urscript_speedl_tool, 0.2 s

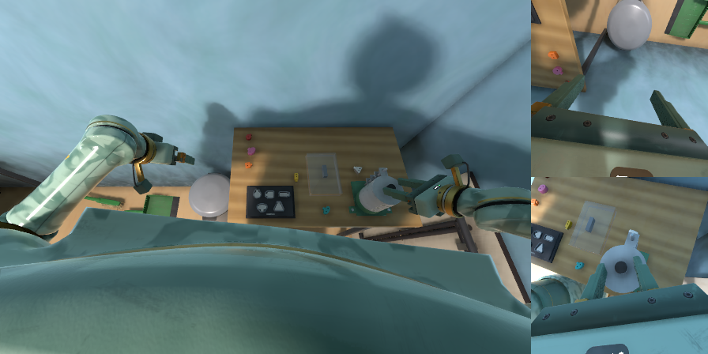R 358 515 189, -30 81 51, 86 0 50, 45. L -272 507 272, 5 94 33, -99 1 12, 110. Base. Camera 670, 0 92 39, 100 0 0

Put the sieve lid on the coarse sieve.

speedl(in_tool([0.075, 0.000, -0.147, 0.00, 0.00, 0.00]), a=5) # right
rq_move(151) # right
speedl(in_tool([0.000, 0.000, 0.000, 0.00, 0.00, 0.00]), a=5) # left
rq_move(0) # left
set_base([0.000, 0.000, 0.00])
